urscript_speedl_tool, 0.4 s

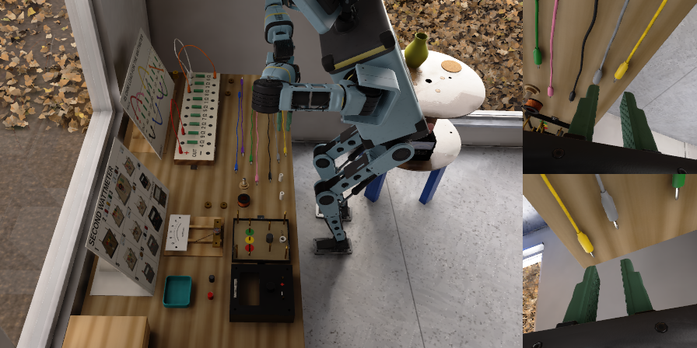R 128 1343 1827, -5 88 47, -99 -10 7, 24. L 144 1331 1452, -3 86 -51, 98 12 14, 24. Base. Camera 1420, 3 74 67, 100 -4 0

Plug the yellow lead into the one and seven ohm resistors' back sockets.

speedl(in_tool([0.059, -0.062, 0.039, 0.04, -0.36, -0.28]), a=5) # right
rq_move(199) # right
speedl(in_tool([0.019, 0.033, 0.096, -0.04, -0.32, 0.37]), a=5) # left
rq_move(199) # left
set_base([0.000, 0.000, 0.000])
